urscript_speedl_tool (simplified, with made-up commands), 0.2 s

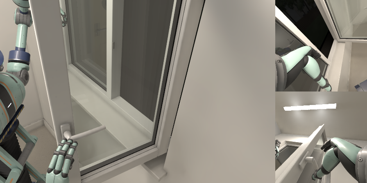R -160 573 433, 21 -10 97, -2 -100 -10, 88, tips 15 -4 124, 21 99 126, 4 98 125, -12 98 122. L -395 455 1125, 0 100 0, -100 0 4, 96, tips 15 12 123, 21 -106 124, 4 -106 125, -13 -107 122. Camera 2034, 5 60 80, 100 -8 0

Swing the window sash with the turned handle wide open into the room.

right: speedl(in_tool([0.000, 0.000, 0.000, 0.00, 0.00, 0.00]), a=5)
right: rq_move(0)
right: set_thumb([0.005, -0.019, -0.004])
right: set_index([0.000, 0.019, -0.005])
right: set_middle([0.000, 0.018, 0.000])
right: set_ring([0.000, 0.020, -0.004])
left: speedl(in_tool([0.000, 0.000, 0.000, 0.00, 0.00, 0.00]), a=5)
left: rq_move(0)
left: set_thumb([0.000, 0.000, 0.000])
left: set_index([0.000, 0.000, 0.000])
left: set_middle([0.000, 0.000, 0.000])
left: set_ring([0.000, 0.000, 0.000])
